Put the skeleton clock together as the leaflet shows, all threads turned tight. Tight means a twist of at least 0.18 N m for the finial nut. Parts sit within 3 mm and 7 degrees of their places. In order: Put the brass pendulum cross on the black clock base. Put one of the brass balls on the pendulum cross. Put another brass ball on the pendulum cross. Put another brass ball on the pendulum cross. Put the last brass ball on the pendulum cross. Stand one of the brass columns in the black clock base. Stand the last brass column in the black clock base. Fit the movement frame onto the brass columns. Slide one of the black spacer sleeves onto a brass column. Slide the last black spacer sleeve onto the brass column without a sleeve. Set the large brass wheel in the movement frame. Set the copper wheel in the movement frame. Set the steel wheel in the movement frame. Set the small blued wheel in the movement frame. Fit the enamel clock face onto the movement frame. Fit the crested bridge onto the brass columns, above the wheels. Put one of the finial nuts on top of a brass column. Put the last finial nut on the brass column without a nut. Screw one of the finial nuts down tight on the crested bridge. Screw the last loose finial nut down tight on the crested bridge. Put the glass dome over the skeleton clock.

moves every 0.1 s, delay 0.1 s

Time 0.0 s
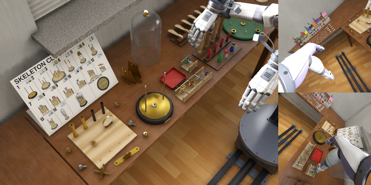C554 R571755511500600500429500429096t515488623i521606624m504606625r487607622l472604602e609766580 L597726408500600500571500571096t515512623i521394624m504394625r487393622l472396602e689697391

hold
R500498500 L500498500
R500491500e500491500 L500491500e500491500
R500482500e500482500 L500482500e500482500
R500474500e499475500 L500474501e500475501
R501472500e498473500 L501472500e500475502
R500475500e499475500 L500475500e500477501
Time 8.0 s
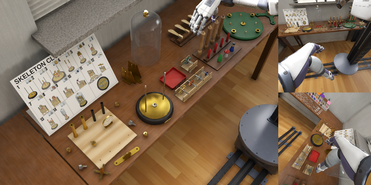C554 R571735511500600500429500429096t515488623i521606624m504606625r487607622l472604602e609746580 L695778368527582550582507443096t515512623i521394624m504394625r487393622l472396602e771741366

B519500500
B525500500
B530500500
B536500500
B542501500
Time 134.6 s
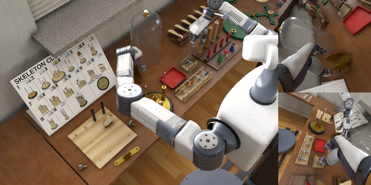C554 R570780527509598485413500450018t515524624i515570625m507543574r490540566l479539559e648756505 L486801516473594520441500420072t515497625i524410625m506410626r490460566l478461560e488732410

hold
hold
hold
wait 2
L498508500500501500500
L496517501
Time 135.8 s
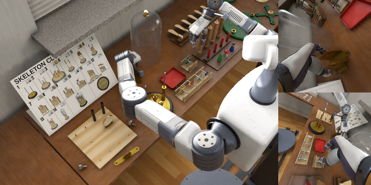C554 R570780527509598484413500450018t515524624i515570625m507543574r490540566l479539559e648756505 L484810517473594521440500420072t515497625i524410625m506410626r490460566l478461560e492740412

hold
L500501500
Lt500495500i500505500m500506500
Lt500489500i500512500m500512500
Lt500489500i500511500m500512500
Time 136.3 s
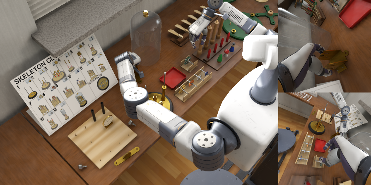C554 R570780527509598484413500450018t515524624i515570625m507543574r490540566l479539559e648756505 L483812517473594521440500420070t515496625i524411626m506411626r490460566l478461560e494741413

L500500500499500500500t500490500i500505500m500501500
Lt500496500i500501500m500501499
Lt501485498i499506499m500507498r500500497l501499498
Lt501475496i499512499m500514497
Lt501475496i499513499r500500497l501500497
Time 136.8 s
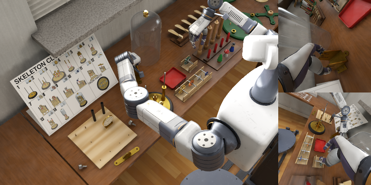C554 R570780527509598484413500450018t515524624i515570625m507543574r490540566l479539559e648756505 L483812517473594520440499420054t515488625i524419626m506418625r490460565l479461559e494741413

L500499500t502472494i499517498m500517496r500500497l501500497
L500495500t502471494
L500491500r500500497l500500498
L500486500r500500497l500500498
L500482500
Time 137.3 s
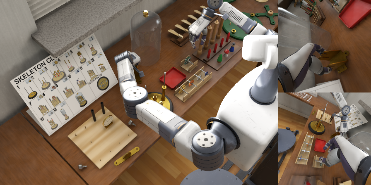C554 R570780527509598484413500451018t515524624i515570625m507543574r490540566l479539559e648756505 L483811517473594520440499420052t516488625i524420626m507420625r490460560l479461555e493741413

L501479500r500499497l500499498e492485498
L501481500e493485498
L500486500
L500492500t500470493r499499499l500499499
hold
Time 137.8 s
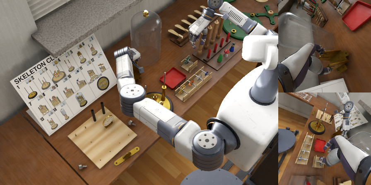C554 R570780527509598484413500450018t515524624i515570625m507543574r490540566l479539559e648756505 L483804517473594520440500420052t516488625i524420626m507421625r490459557l479460552e490735412

L501496500
Lr500498499l500499499
hold
hold
L504489493500495501500
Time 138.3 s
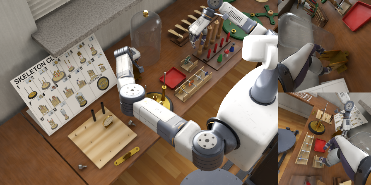C554 R570780527509598484413500450018t515524624i515570625m507543574r490540566l479539559e648756505 L483803517473594520440500420052t516487625i524420626m507420625r490457556l478458551e490735412

L507480486500489501500
L511470479500485500500
L513468475500482500500
L513466473500481499500e489442485
L514466473500480499500e490459484
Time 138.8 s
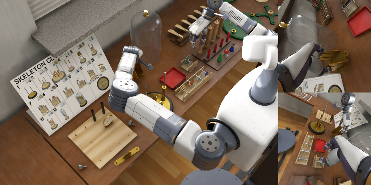C554 R570780527509598484413500451018t515524624i515570625m507543574r490540566l479539559e648756505 L487793509468594514458499409052t516487625i524420626m507420625r490457556l478458551e483718406

L514465473500480499500t500471494i499515498m499515497e490472482
L514463473500479500500
L513461472500479500500
L515461473500478500500
L515461473500478500500t501473495i498514498
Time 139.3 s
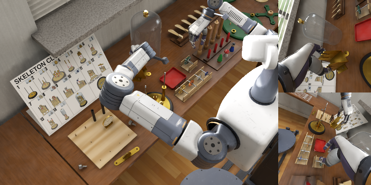C554 R570780527509598484413500451018t515524624i515570625m507543574r490540566l479539559e648756504 L493776495466594504490500401052t516487625i525420626m507420626r490457556l478458551e478701398

L515461472499478500500
L514461472499479500500m499514497e507470493
L514462472499479499500e510469495
L515462472499478500500e511470496
L516464472499478500500t500473495e512472497
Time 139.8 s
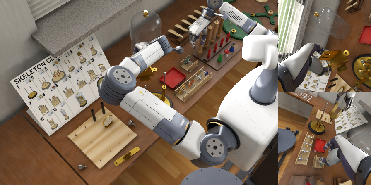C554 R570780527509598484413500450018t515524624i515570625m507543574r490540566l479539559e648756505 L500758481467594492525500403052t516488625i524420626m506420626r490457556l478458551e480687393

L517467472499479500500e513474498
L519470473499479499500e514476500
L522479476499481500500e515480504
L524489480499484500500e515487509
L520500486499489500500e512494511
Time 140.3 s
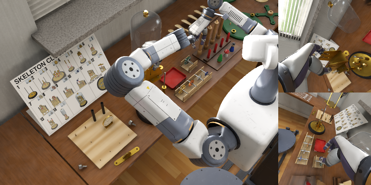C554 R570780527509598484413500451018t515524624i515570625m507543574r490540566l479539559e648756504 L509745467472594482556501417052t516488625i524420626m506421626r490457556l478458551e486675392

L513505493499493499500e506500509
L505507497e503502507
L502506499
hold
hold
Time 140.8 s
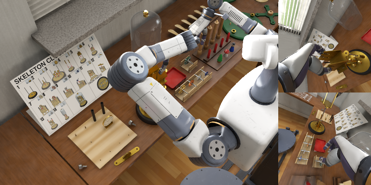C554 R570780527509598484413500450018t515524624i515570625m507543574r490540566l479539559e648756504 L513748464474594479563500422052t516488625i524420626m506421626r490457556l478458551e489675395

L501498500
hold
hold
L500499500
L501500500
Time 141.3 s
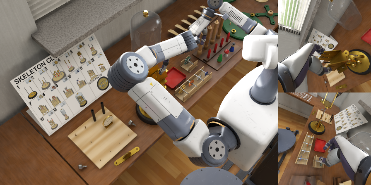C554 R570780527509598484413500451018t515524624i515570625m507543574r490540566l479539559e648756504 L513748464474594479563500422052t516488625i524420626m506421626r490457556l478458551e489675396

L501501500499501501500
L502501500
L502501500
L501501500
L501502500t499473495m500514496
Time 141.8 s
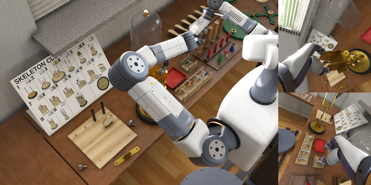C554 R570780527509598484413500450018t515524624i515570625m507543574r490540566l479539559e648756504 L514749464473594478562499422052t516488625i524420626m506421626r490457556l478458551e489675396

L500503500
L501504500
L501503500
L501502499
hold
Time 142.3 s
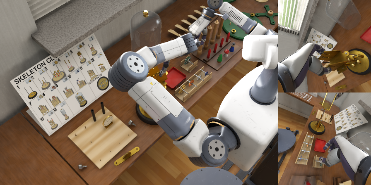C554 R570780527509598484413500450018t515524624i515570625m507543574r490540566l479539559e648756504 L514752464473594478562499422052t515488625i524421626m506421626r490457556l478458551e489676397

L500499499
hold
hold
L501505500
L501511500
L501517500
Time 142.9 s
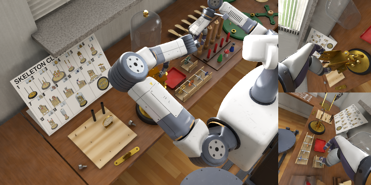C554 R570780527509598484413500450018t515524624i515570625m507543574r490540566l479539559e648756504 L513753464473594478562500422052t514488624i524421626m506421626r490457556l478458551e489677398

L500525499t502471494
L499532499t504470494i499514498m500515497e500514510
L500533501t507470494m500515496e500514510
L501527501e501513510
L502522500e500513509
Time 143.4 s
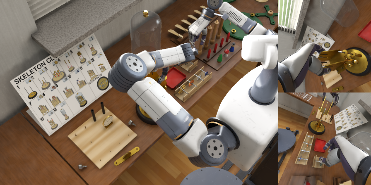C554 R570780527509598484413500450018t515524624i515570625m507543574r490540566l479539559e648756504 L513765464473594478562499422052t513488624i524421626m507421625r490457556l478458551e489682401

L501520499e500512508
L500519500
L500516501500500500500
L500512501t505470494e497515504
L501508500e495516502
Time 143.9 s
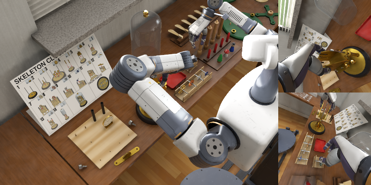C554 R570780527509598484413500450018t515524624i515570625m507543574r490540566l479539559e648756504 L513775464473594478562499422052t513488624i524421626m507421625r490457556l478458551e488688405

L501506500e494515500
L500503500
hold
hold
Lt506471495m499514497
hold
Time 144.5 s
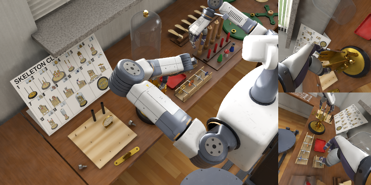C554 R570780527509598484413500450018t515524624i515570625m507543574r490540566l479539559e648756505 L514778464473594478562499421052t514488624i524421626m507421625r490457556l478458551e486694405

hold
L500499501
L500500501
L500501500t505472495i499513498m499513497
hold
hold
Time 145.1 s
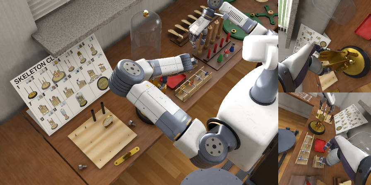C554 R570780527509598484413500451018t515524624i515570625m507543574r490540566l479539559e648756505 L513778464473594478562499421052t515488625i524421626m507421626r490457556l478458551e486694405

hold
hold
L501500500t504478497i498510499m499510498
Lt501492500i499503500m500503500
L500499500t500501500i500499500m500499500
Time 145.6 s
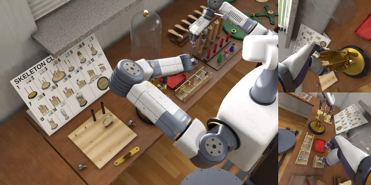C554 R570780527509598484413500451018t515524624i515570625m507543574r490540566l479539559e648756505 L514779464473594478562499421053t515489625i524421626m507421626r490457556l478458551e486694406

Lt500503500i500497500m500497500
Lt499505500i500495500m500495500
Lt499509499i500489499m500489499r500502504l501502503
Lt499506499i500492499m500492499l501503505
Lt500502500r500502507l501502506
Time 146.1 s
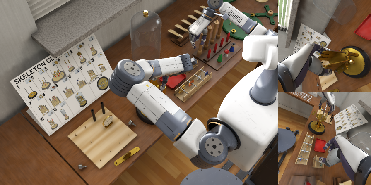C554 R570780527509598485413500450018t515524624i515570625m507543574r490540566l479539559e648756505 L513778464473594478562500422070t515497624i524412625m507412626r490458558l478459552e486694406

Lt500499500i499500500r500500504
L501498500r500500503l500500504
L501495501r500500502l500500502
L502491501r500500502l500500502
L502488501r500500502
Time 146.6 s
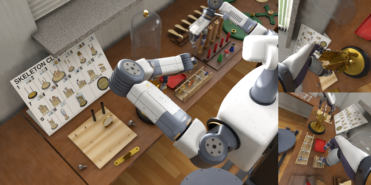C554 R570780527509598484413500450018t515524624i515570625m507543574r490540566l479539559e648756505 L514777464473594478562499422071t515497624i523410625m507410625r490459564l478461559e487694405

L502483501
L500478501t500493500i500507500m499506500r500501501
L494473495t500487500i500513500m499512500
L485473489501500499500t500488500i500513500m500512500
L470484484503499497500t500489500i500512500m500512500e478491463
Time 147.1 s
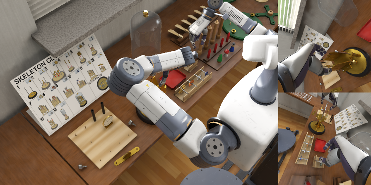C554 R570780527509598484413500451018t515524624i515570625m507543574r490540566l479539559e648756505 L513767464473594478562500422054t515488624i523420625m506418625r490460566l478461560e486689403

L457499482506498494500t500490500i500511500m500512500e471502453
L448512483507498492500t500491500i500505500m500506500e468512447
L446518485508498491500t500498500i500504500m500505500e469520445
L447520487508498491500t500502500i500499500m501500500e474523447
L449521487508498491500t500495499i500504499m500504499r500500499l501500499e479524449
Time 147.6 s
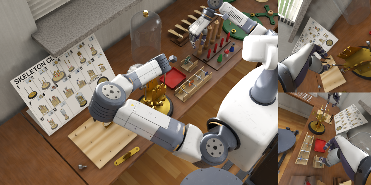C554 R570780527509598484413500451018t515524624i515570625m507543574r490540566l479539559e648756504 L491769457484598487564500423030t515477624i523431625m506431625r490460566l478461560e473691381

L448521487509498491500t500496500i500502500m500502500r500500501l501500500e484523450
L449520487509498491500t501491498i500504499m499504499r500500499l500500499
L447521487509498491500t500499501i500500501m500500501r500500501l500500501
L448521487509498491500t500493498i500503499m500503499r500500499l500500499
L448521487509498491500t499503501i500498501m500499501r500500501l500500501
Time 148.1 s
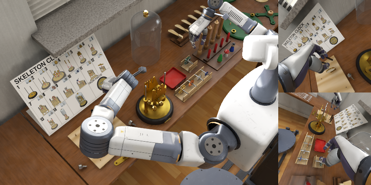C554 R570780527509598484413500451018t515524624i515570625m507543574r490540566l479539559e648756504 L466779451500600501567500426022t516471624i524434625m506434625r490460566l479461559e465702357

L449520488509498491500e499515475
L450520488508498491500m500498501
L453519489508498492500
L461521491507498493500
L472521494505498495500
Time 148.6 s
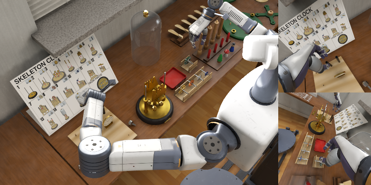C554 R570780527509598485413500451018t515524624i515570625m507543574r490540566l479539559e648756504 L443789446515598515569500428025t515473624i524433626m506433625r490460566l478461560e464711345

L486519498
L496515501
L501510501
L501506501
hold
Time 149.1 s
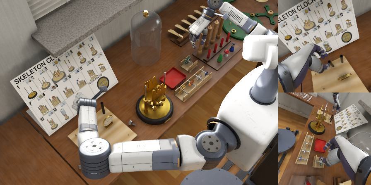C554 R570780527509598484413500450018t515524624i515570625m507543574r490540566l479539559e648756504 L437797445518597518570500429025t515474624i524433626m506433626r490460566l478461560e464716346

L500501500
hold
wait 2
L502509500501500499500
L503517501e499506505
L503521501e500507506
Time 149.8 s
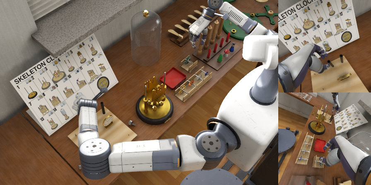C554 R570780527509598484413500450018t515524624i515570625m507543574r490540566l479539559e648756504 L438799445519596518570500429025t515474624i524433626m506433626r490460566l478461560e464717346

L502517502e500505506
L502515501
L501511501
L501507500
L500503500
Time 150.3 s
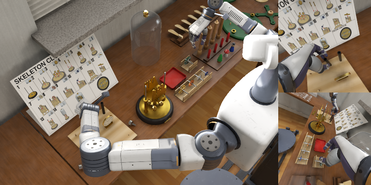C554 R570780527509598485413500451018t515524624i515570625m507543574r490540566l479539559e648756504 L439807446519596519570500429025t515474624i524433626m506433626r490460566l478461560e464720349

hold
Lt500494500i500506500m500505500
hold
Lt500494500i500507500m500506500
Lt500495500i500507500m500506500
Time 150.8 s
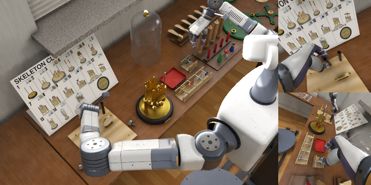C554 R570780527509598484413500451018t515524624i515570625m507543574r490540566l479539559e648756504 L439807446519596519570500429016t515469624i524438626m506438626r490460566l478461560e464720349

Lt500496500i500507500m500506500
Lt500496500i500507500m500506500
Lt500499499i500503499m500501499
Lt501493498i499503498m500502498r500500499l500500499
Lt501488496i499504497m500503497r500500497l501500497
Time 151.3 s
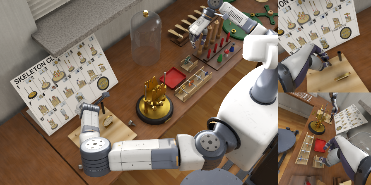C554 R570780527509598484413500450018t515524624i515570625m507543574r490540566l479539559e648756504 L439807446519596519570500429008t515467625i524445626m506443626r490460566l478461560e464720349

Lt502487496i499505498m500505498
Li499506498r500500497l501499497
L500496500r500500497l501500497
L500492500m499506497r500500497l500500498
L500487500r500500497l500500498
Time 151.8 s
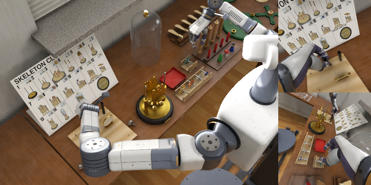C554 R570780527509598484413500450018t515524624i515570625m507543574r490540566l479539559e648756504 L439806446519596519570500429006t515464624i524444625m506443625r490460562l479460555e464720349

L501486500
L501485500r500499497l500499498
L500486500
L500490500
L500494500i498506498r499499498l500499498
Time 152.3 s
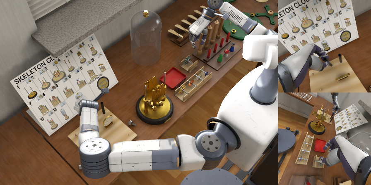C554 R570780527509598484413500451018t515524624i515570625m507543574r490540566l479539559e648756504 L439800446519596519570500429005t515464624i524445625m506443625r490459558l479459553e464717347

L500497500
hold
L500499500t501490497r500498499
hold
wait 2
L510490502500504500500
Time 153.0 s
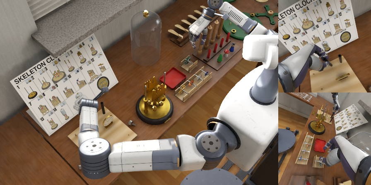C554 R570780527509598484413500451018t515524624i515570625m507543574r490540566l479539559e648756504 L439799446519596519570500429005t515464624i524444626m506443625r490457556l478458551e464716346

L521478503500507501500
L532466505501510502500e502482489
L537462504501512502500
L541458505500513501500
L542457506500513501500
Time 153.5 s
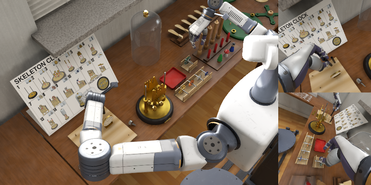C554 R570780527509598484413500450018t515524624i515570625m507543574r490540566l479539559e648756504 L452785447519597517559502419005t515464624i524444626m506443625r490457556l478458551e464711343

L542456506500514501500
L543456506500514501500e503481497
L542457506500514501500e503480499
L543456506500514501500t500490497m500505498e503481501
L543457506500514501500e504481504
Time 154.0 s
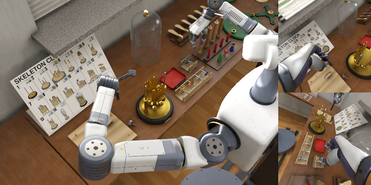C554 R570780527509598484413500451018t515524624i515570625m507543574r490540566l479539559e648756504 L472764450520597513539504408005t515464624i524444626m506443625r490457556l478458551e466702340

L543457506500513501500
L543459507500513502500
L544464507500512501500
L542478508500508501500
L537491508500505500500
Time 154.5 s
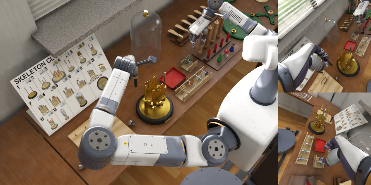C554 R570780527509598484413500450018t515524624i515570625m507543574r490540566l479539559e648756505 L494745453519598508519505402005t515464624i524444626m506443625r490457556l478458551e467693344

L524502507e501492514
L512508504e500497508
L503509501e500500503
L501507499
hold
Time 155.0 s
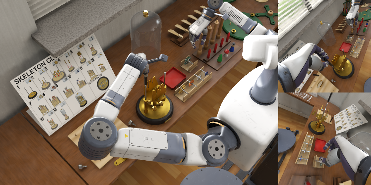C554 R570780527509598484413500451018t515524624i515570625m507543574r490540566l479539559e648756504 L503746455520598508516505401005t515464624i524444626m506443625r490457556l478458551e468690349

L500501500
hold
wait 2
L499501500
L499502500499500500500
L499503500499500501500
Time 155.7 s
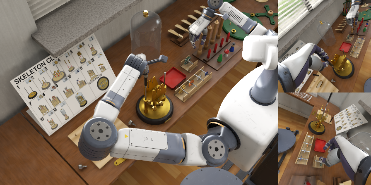C554 R570780527509598484413500450018t515524624i515570625m507543574r490540566l479539559e648756505 L502747455520598508516505401005t515464624i524444626m506443625r490457556l478458551e468691349

L500504500
L500505500
L501505500
L500505500
L500505500
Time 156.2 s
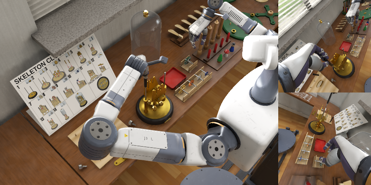C554 R570780527509598484413500451018t515524624i515570625m507543574r490540566l479539559e648756505 L502749455519598507516504401005t515464624i524444626m506443625r490457556l478458551e468691350

L500504500
hold
hold
hold
L500507500
L500515500
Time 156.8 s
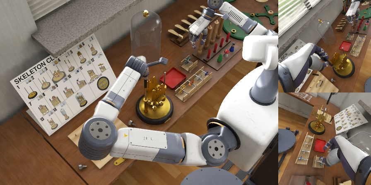C554 R570780527509598484413500451018t515524624i515570625m507543574r490540566l479539559e648756505 L502750455519598507516504401005t515464624i524444626m506443625r490457556l478458551e468692350

L500523500
L500525500
L500528500e497509505
L500529500e497509506
L500527500
